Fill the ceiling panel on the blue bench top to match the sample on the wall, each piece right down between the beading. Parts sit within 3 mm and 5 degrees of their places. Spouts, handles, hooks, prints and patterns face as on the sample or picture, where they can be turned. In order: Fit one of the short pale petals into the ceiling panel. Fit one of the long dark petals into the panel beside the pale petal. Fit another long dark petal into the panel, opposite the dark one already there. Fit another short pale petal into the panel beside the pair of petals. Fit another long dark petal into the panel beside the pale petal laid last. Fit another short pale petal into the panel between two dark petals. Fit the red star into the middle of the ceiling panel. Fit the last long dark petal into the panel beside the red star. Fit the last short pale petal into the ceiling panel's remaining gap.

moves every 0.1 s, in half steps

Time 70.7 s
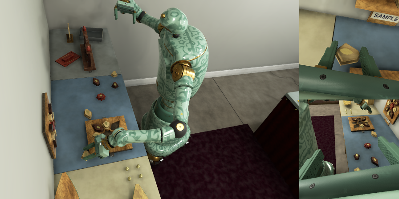C547 R486693596514539409406477476110e516725676 L454772403421559484481501598045e571736421

L577498564500494500500e565470488
L581504566500492500500e557474493
L579506565500492500500e553494502
L569512562e547538517
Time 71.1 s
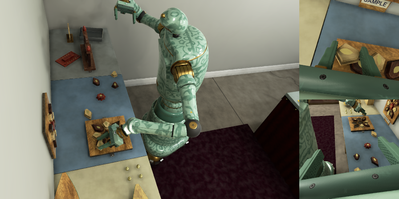C547 R486693596514539409406477476110e516725676 L470771418421558480476502597045e587730419

L556516553504498502500e537582537
L533512528e516566531
L512506506e493524510
Le483502498
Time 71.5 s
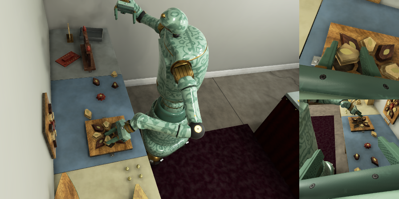C547 R486693596513539409406477476110e516725676 L477773426421558479475500597045e594742425

hold
hold
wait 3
L506502496
L508502497
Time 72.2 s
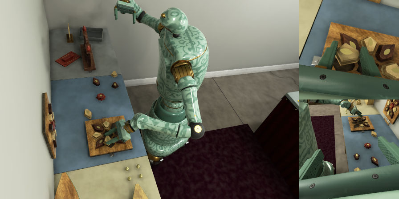C547 R486693596513539409406477476110e516725676 L478773425421558479474500597045e594742425

hold
hold
hold
L503502495
L505502491 B500498500
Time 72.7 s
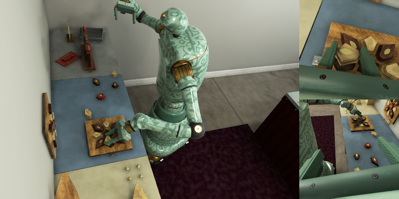C547 R486693596513539409406477476110e516725676 L478773425421558479475500597045e595742425

L504502488 B499495500
L503500486 B498493500
L503500481 B498492500
L503502477 B498490500
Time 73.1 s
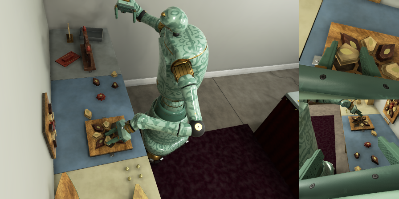C547 R487693599513539409406477476110e516725679 L478773425421558479475500597045e595741428

L503502472 B498488500
L503500472 B497487500
L502500470 B497486500
L503502468 B497485500
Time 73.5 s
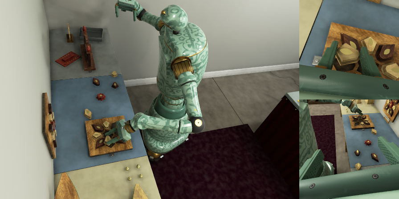C547 R487693605513539409406477476110e516725685 L478773425421558479475500597045e595740433

L501504467 B497485500
L501502467 B496485500
L503500468 B496485500
L503500468 B497485500
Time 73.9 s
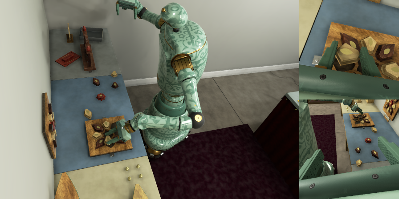C547 R487693611513539409406477476110e517725692 L478773426421558479475500597045e595738439

L502502470 B498486500
L500504473 B498488500
L503502477 B497489500
L504500479 B497491500
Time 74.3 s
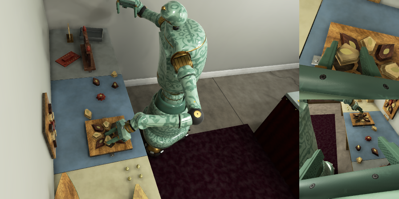C547 R488693618514539409406477476110e517725697 L478773426421558479475500597045e594736443

L503502481 B498493500
L498504486 B499495500
L497506489
hold
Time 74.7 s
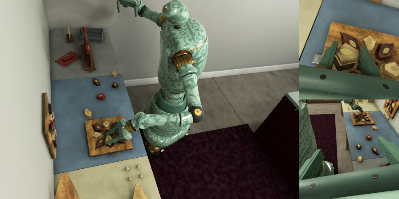C547 R488693620514539409406476476110e516725699 L479773426421558479474500597045e593735445

hold
hold
hold
hold
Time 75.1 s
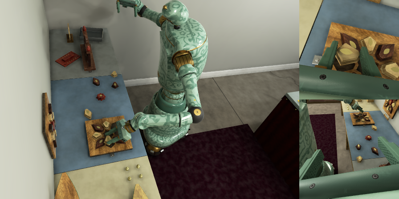C547 R488693619514539409406477476110e516725699 L478773426421558479475500597045e593734445

hold
L506506496500498500500
L511512497499496502500
L513520497497496501500
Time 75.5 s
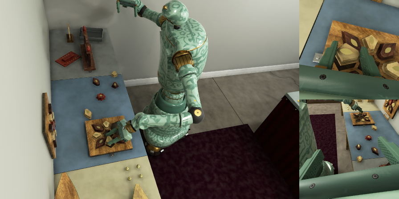C547 R488693619514539409406477476110e516725699 L479774426421557477473501596045e594736446

L512524499
L510520498
L505516498500500500500
L502510496
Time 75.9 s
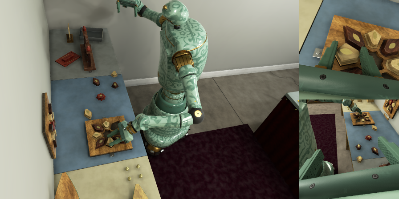C547 R488693619514540409406477476110e516725699 L481778426422557476472502596045e595739447

L502506496
hold
hold
L502506496
L501510498500498500500
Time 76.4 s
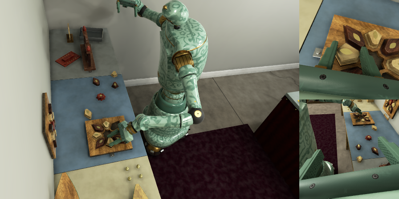C547 R488693619514540409406477476110e516725699 L481778426422557476472502596045e595739447

L501514498
L502514496
L502516496
L499518497
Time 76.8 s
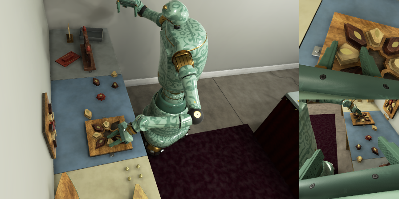C547 R488693619514540409406477476110e516725699 L481780426422557475471502596045e595741448

L501516498
hold
L502508496
hold
L502508496501502498510
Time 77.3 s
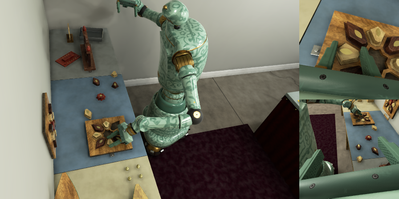C547 R488693619514539409406477476110e516725699 L481782426422557475471502596045e595742448

L502508496501502498508
L502500496500500500500
L501484498
L501470498499498502500
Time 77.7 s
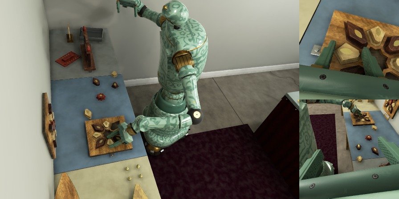C547 R488693619514540409406477476110e516725699 L481781426422557475471502596053e595741448

L505454498
L512446499
L521446504
L529454506
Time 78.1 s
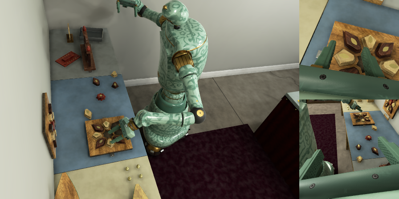C547 R488693619514539409406477476110e516725699 L483769427422557474470502595053e598738447

L529470506
L525484504
L515494501
hold
